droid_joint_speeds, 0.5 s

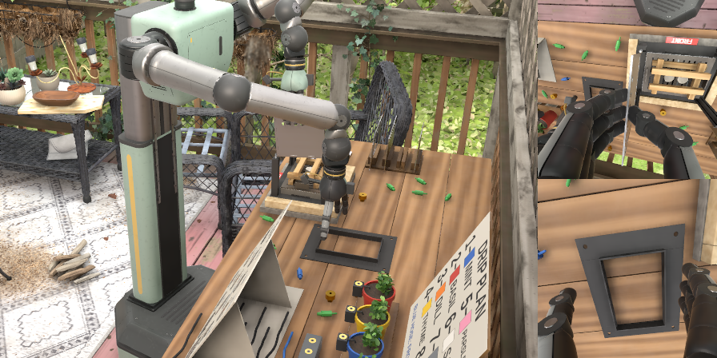R joints 90 12 -110 57 -73 10 34, 645 -124 87, -1 1 -100, -21 98 1, 126, tips 0 -74 145, 23 73 147, 0 73 147, -23 73 146. L joints 125 19 -105 118 -64 18 117, 450 3 308, 14 -14 -98, -25 95 -17, 0, tips 0 8 144, 23 -6 146, 0 -6 145, -23 -6 146. Torso joints 773. Base. Camera 1361 -1646 1113, -46 75 -47, 85 53 2

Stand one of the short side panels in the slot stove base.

[0.00, 0.00, 0.00, 0.00, 0.00, 0.00, 0.00, 0.00, 0.000, 0.000, 0.000, 0.000, 0.000, 0.000, 0.000, 0.000, 0.000, 0.000, 0.000, 0.000, -0.08, 0.04, -0.04, -0.16, 0.03, 0.14, -0.16, 1.00, 0.000, 0.001, 0.002, 0.000, 0.002, 0.000, 0.000, -0.002, 0.002, 0.000, 0.003, -0.002, 0.000, 0.000, 0.000, 0.000]
